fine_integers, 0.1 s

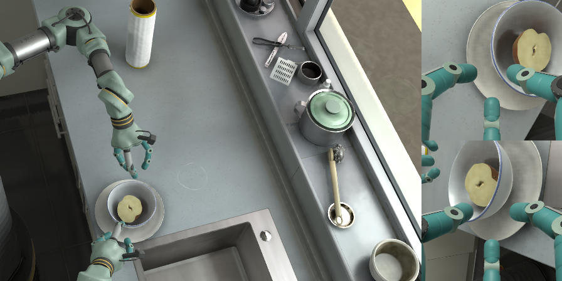R 569 137 93, -14 81 -57, 10 -56 -82, 43, tips 0 -30 147, 25 14 147, -25 15 147. L 512 329 106, 48 -30 -83, 30 -83 47, 36, tips 0 26 147, 22 -12 147, -23 -13 146. Camera 827 -434 1738, -9 51 -86, 89 43 16
56886,13688,9340,-21684,-1941,997,4297,0,-2989,14689,2549,1433,14682,-2532,1481,14663,51239,32931,10646,26004,5787,5833,3593,0,2578,14676,2241,-1245,14651,-2303,-1307,14609

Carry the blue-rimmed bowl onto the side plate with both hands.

57268,10967,12174,-21675,-1948,1037,4410,0,-2952,14688,2644,1464,14698,-2553,1469,14699,49318,34051,13929,26014,5766,5791,3633,0,2614,14686,2272,-1279,14682,-2351,-1322,14628
